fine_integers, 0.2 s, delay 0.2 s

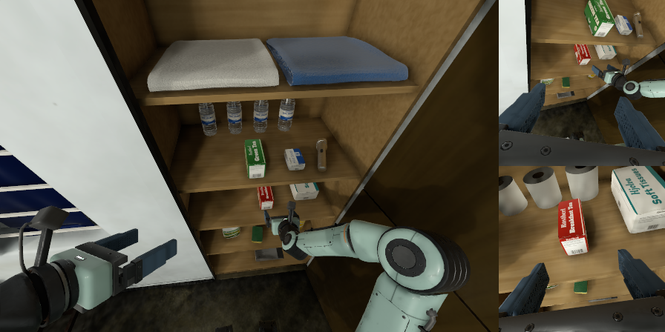R 423 -168 145, 81 0 -58, 0 -100 0, 94. L 200 166 476, 63 -46 -63, -41 -88 24, 94. Camera 36 -8 835, 69 -7 -72, -10 -99 0
42266,-16828,14474,27918,28,14401,9359,19991,16586,47642,24903,-3983,10756,9400

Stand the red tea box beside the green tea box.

52107,-14981,10198,27816,2,14614,9359,20002,16585,47639,24901,-3985,10750,9400
